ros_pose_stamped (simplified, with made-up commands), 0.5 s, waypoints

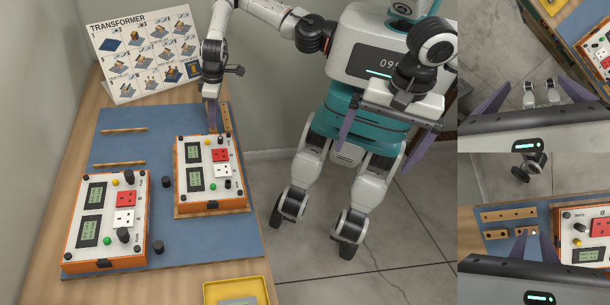R 270 -462 71, 0 0 -100, 94 34 0, 32. L 440 22 293, 0 0 -100, 0 -100 0, 128. Base. Camera 1001 -63 771, -63 -29 -72, -45 89 4
right_pose: {position: {x: 0.2698, y: -0.4617, z: 0.0714}, orientation: {x: -0.574, y: -0.819, z: 0.000, w: 0.000}}
right_gripper: {position: 0.0323}
left_pose: {position: {x: 0.4395, y: 0.0219, z: 0.2934}, orientation: {x: 1.000, y: 0.001, z: 0.001, w: 0.000}}
left_gripper: {position: 0.1280}
base: {forward: 0.0000, left: 0.0000, turn_left: 0.000}

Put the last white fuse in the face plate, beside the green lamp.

right_pose: {position: {x: 0.2685, y: -0.4605, z: 0.0508}, orientation: {x: -0.574, y: -0.819, z: 0.000, w: 0.000}}
right_gripper: {position: 0.0003}
left_pose: {position: {x: 0.4396, y: 0.0217, z: 0.2933}, orientation: {x: 1.000, y: 0.001, z: 0.001, w: 0.000}}
base: {forward: 0.0002, left: 0.0000, turn_left: 0.000}
